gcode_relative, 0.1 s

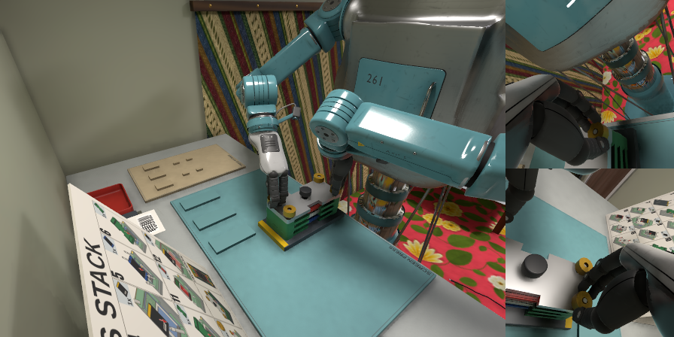R 454 -25 98, -1 -1 -100, 45 89 -1, 20, tips 13 30 124, 24 64 125, 7 65 125. L 314 28 98, 0 -1 -100, 86 52 0, 18, tips 17 -30 124, 24 -64 125, 6 -63 124. Base. Camera 752 322 443, -49 -70 -52, -82 57 0

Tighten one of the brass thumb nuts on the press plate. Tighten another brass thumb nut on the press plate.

T1 G91 G1 X-0.5 Y-0.4 Z-0.8 A-0.3 B0.2 C8.3 S20.5
T1 M100 (thumb) -0.7 -1.0 0.4
T1 M100 (index) -0.1 0.9 0.1
T2 G91 G1 X-0.7 Y-0.3 Z0.0 A0.3 B-0.2 C8.4 S20.3
T2 M100 (thumb) 0.4 1.5 0.1
T2 M100 (index) 0.1 -1.4 0.8
T2 M100 (middle) 0.2 -1.2 1.0
